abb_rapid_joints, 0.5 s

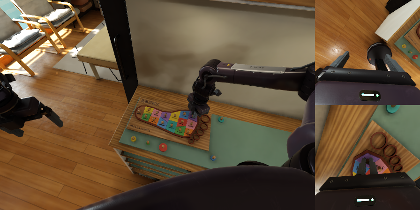R joints 77 61 -101 98 -68 -9 29, 443 -314 45, 0 0 -100, -99 -12 0, 10. L joints 136 55 -135 115 -75 20 142, 435 288 255, 0 0 -100, 0 -100 0, 110. Torso joints 796. Base. Camera 125 -21 677, 56 -17 -81, -29 -96 0
T_ROB_R: MoveAbsJ [77.2,60.5,-101.2,97.6,-68.5,-9.2,29.1], vmax, fine, tool0;
T_ROB_R: g_MoveTo 10.4;
T_ROB_L: MoveAbsJ [136.2,55.1,-135.4,114.9,-74.9,19.9,142.3], vmax, fine, tool0;
T_ROB_L: g_MoveTo 110.0;
Set_torso [795.7];
Set_base [0.0,0.0,0.0];

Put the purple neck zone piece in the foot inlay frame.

T_ROB_R: MoveAbsJ [76.7,60.2,-101.3,97.0,-68.0,-9.4,28.9], vmax, fine, tool0;
T_ROB_R: g_MoveTo 23.5;
Set_base [0.0,-0.1,0.0];
